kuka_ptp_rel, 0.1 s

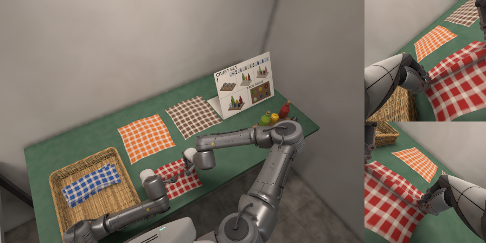R joints 69 73 -91 117 -141 46 -105, 547 -272 76, 1 0 -100, 99 15 1, 0, tips 17 41 135, 26 53 136, 7 54 136, -12 51 131. L joints 44 12 -71 110 7 -109 91, 519 -69 77, 1 0 -100, -99 -15 -1, 0, tips 18 -44 134, 25 -57 136, 6 -59 136, -11 -52 131. Torso joints 763. Base. Camera 1 -39 1165, 59 -22 -78, -36 -93 -1

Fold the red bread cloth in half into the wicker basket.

R: PTP_REL {A1 0.10, A2 0.08, A3 0.00, A4 0.03, A5 0.16, A6 0.00, A7 -0.10}
L: PTP_REL {A1 0.06, A2 0.01, A3 0.12, A4 0.07, A5 0.06, A6 -0.08, A7 -0.08}
